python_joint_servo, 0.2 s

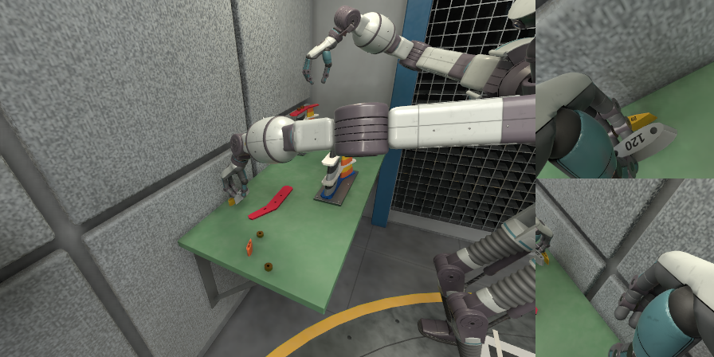R joints 128 68 -77 106 84 -80 29, 713 -358 1266, 0 0 -100, 98 18 0, 30, tips 21 33 153, 33 83 155, 9 83 154. L joints 114 10 -114 44 93 -50 31, 989 37 872, -20 3 -98, -97 12 20, 14, tips 22 -43 152, 33 -79 154, 9 -75 154. Torso joints 456. Base. Camera 579 820 1422, 29 -82 -49, -95 -29 -8
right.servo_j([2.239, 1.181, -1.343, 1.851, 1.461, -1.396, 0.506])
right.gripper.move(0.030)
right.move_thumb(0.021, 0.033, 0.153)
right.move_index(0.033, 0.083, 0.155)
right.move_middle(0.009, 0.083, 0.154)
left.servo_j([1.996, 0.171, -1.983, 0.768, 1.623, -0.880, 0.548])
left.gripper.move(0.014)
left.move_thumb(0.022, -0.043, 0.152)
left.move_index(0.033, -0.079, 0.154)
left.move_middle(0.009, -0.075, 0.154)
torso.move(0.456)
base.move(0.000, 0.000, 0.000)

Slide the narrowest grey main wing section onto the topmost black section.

left.servo_j([2.046, 0.236, -1.949, 0.916, 1.678, -0.870, 0.342])
left.gripper.move(0.000)
left.move_thumb(0.026, -0.073, 0.139)
left.move_index(0.032, -0.061, 0.148)
left.move_middle(0.008, -0.059, 0.147)
